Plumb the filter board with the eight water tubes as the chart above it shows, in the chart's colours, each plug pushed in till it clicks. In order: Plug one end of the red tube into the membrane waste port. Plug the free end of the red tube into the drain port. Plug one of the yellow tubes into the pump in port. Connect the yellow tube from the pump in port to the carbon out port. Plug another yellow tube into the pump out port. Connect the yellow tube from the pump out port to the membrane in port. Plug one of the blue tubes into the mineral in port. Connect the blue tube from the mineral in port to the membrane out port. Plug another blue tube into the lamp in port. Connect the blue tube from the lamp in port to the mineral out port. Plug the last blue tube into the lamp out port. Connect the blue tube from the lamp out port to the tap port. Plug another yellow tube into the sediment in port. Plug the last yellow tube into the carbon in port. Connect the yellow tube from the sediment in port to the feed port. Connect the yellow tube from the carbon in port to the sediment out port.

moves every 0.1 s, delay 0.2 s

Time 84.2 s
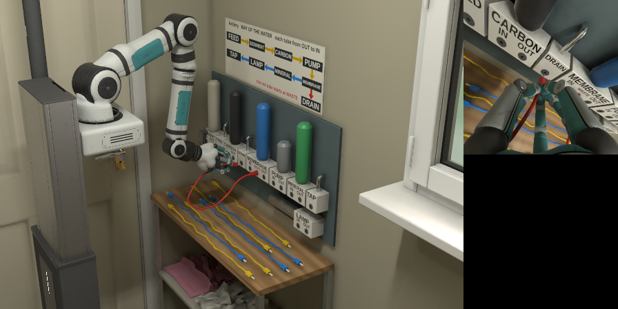C522 R502734808576545547538527412003t500493644i506500642m502509644r492510647l490492646e462604786

R503499501
R503499501
R503499501t500519486i475506480m485473476r521472472l530516473
Rt500522483i472507475m483471471r523470467l533517468
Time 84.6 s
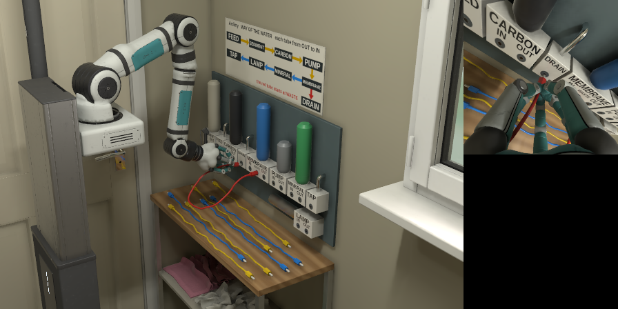C522 R503734808576545547538527412003t500493644i506500642m502509644r492510647l490492646e463604785

Rt500524480i469508471m482468466r525467462l536519463
Rt500526479i468508469m481467464r526466460l537519461
R501499500
hold
R501498499
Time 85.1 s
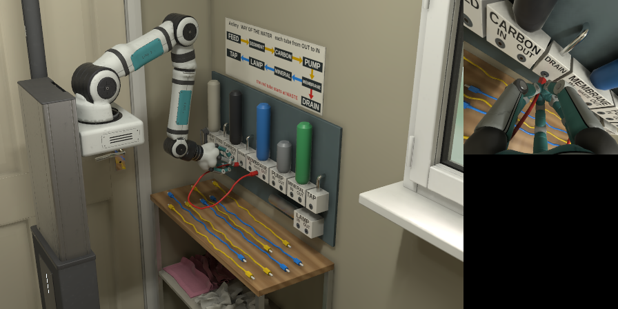C522 R503734809576545547538527412003t500493644i506500642m502509644r492510647l491492646e463604785

R501499498
hold
R501500498
R500500498
